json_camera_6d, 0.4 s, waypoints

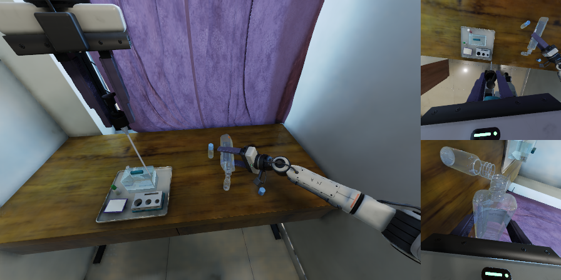R 66 73 681, -76 -9 65, -42 -69 -59, 78. L -186 -46 285, 0 74 67, 93 -24 27, 31. Base. Head -6 42. Camera 607, 0 -74 -67
{"right": {"position": [0.066, 0.073, 0.681], "rotation": [-0.499, 0.720, -0.482, -0.424, -0.688, -0.589], "gripper": 0.078}, "left": {"position": [-0.186, -0.046, 0.285], "rotation": [-0.364, -0.625, 0.690, 0.931, -0.242, 0.272], "gripper": 0.031}, "base": [0.000, 0.000, 0.000], "head": [-0.105, 0.732]}

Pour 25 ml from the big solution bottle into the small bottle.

{"right": {"position": [0.065, 0.070, 0.678], "rotation": [-0.487, 0.744, -0.457, -0.440, -0.662, -0.607], "gripper": 0.073}, "left": {"position": [-0.185, -0.045, 0.284], "rotation": [-0.364, -0.626, 0.690, 0.931, -0.242, 0.272], "gripper": 0.000}, "base": [0.000, 0.000, 0.000], "head": [-0.106, 0.732]}
